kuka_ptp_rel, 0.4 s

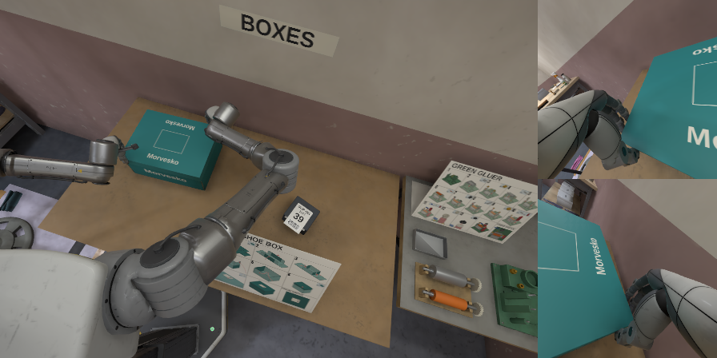R joints 53 51 -73 83 52 -33 28, 746 -263 156, 6 -1 -100, 87 49 5, 40, tips 13 18 134, 25 84 136, 7 64 135, -11 71 131. L joints 60 37 -92 106 25 -89 125, 612 105 147, 5 1 -100, -87 -49 -5, 41, tips 14 -21 134, 25 -86 135, 6 -69 135, -11 -74 131. Torso joints 869. Base. Camera 29 -375 1062, 44 -11 -89, -7 -99 9

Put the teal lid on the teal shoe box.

R: PTP_REL {A1 -0.59, A2 -0.74, A3 -0.06, A4 -1.11, A5 -0.41, A6 0.69, A7 -0.26}
R: GRIP(25.3)
L: PTP_REL {A1 -0.69, A2 -0.62, A3 -0.33, A4 -1.25, A5 -0.74, A6 0.70, A7 0.09}
L: GRIP(25.7)
